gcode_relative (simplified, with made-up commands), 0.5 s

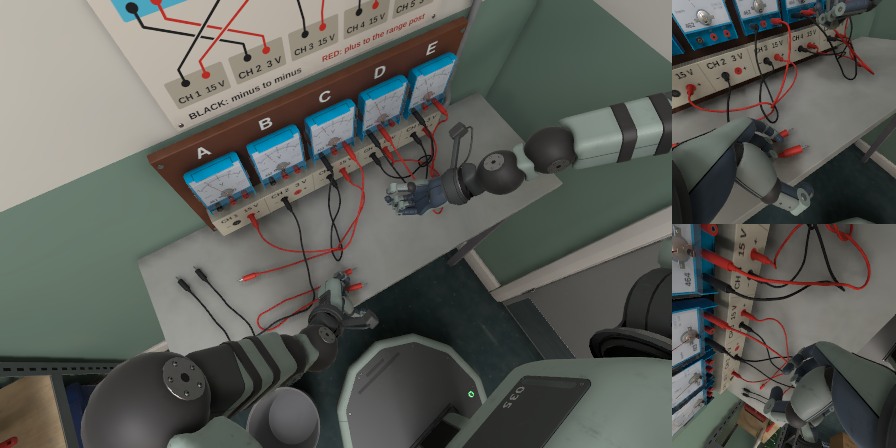R 453 -173 174, 64 77 -4, 1 -7 -100, 11, tips 14 23 90, 14 57 91, 5 36 62, -8 34 55. L 369 -28 30, -30 -50 -81, -94 29 17, 44, tips 13 -1 100, 12 -77 101, 5 -37 62, -8 -34 55. Base. Camera 290 88 762, 29 -24 -93, -66 -75 -1

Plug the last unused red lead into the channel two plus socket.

T2 G91 G1 X8.8 Y-3.8 Z-15.6 A-1.3 B-3.3 C0.0 S43.7
